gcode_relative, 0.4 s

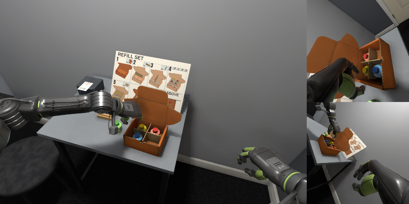R 443 -434 995, 38 13 -92, 75 54 38, 13, tips 15 33 125, 24 61 125, 6 61 126, -10 40 66, -21 39 60. L 584 6 911, 31 16 -94, -55 83 -4, 25, tips 15 -19 124, 15 -74 125, 7 -44 74, -10 -40 66, -21 -39 59. Base. Camera 76 -218 1506, 73 19 -65, 28 -96 3

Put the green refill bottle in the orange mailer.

T1 G91 G1 X-0.2 Y-0.3 Z-0.1 A0.0 B0.0 C0.0 S13.1
T2 G91 G1 X7.4 Y75.1 Z-9.6 A-7.3 B9.6 C-4.7 S24.9
